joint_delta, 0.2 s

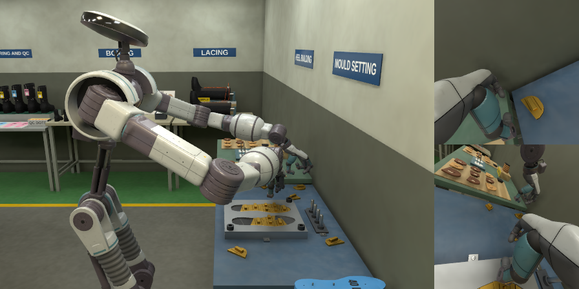R joints 75 20 -81 87 59 -51 8, 680 159 873, -2 0 -100, 50 86 -1, 26, tips 24 26 133, 25 90 135, 9 54 93. L joints 68 50 -63 75 47 -51 38, 843 433 877, 0 0 -100, -99 -15 0, 26, tips 24 -26 133, 25 -91 135, 8 -54 93. Torso joints 539. Base. Camera 439 -1426 1547, -2 97 -26, 100 1 -1

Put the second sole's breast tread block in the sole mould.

R504428506407412492619501t500500500i500500499m500500500 L500500500499501501499500t500501500i500500500m500500500 B500500500
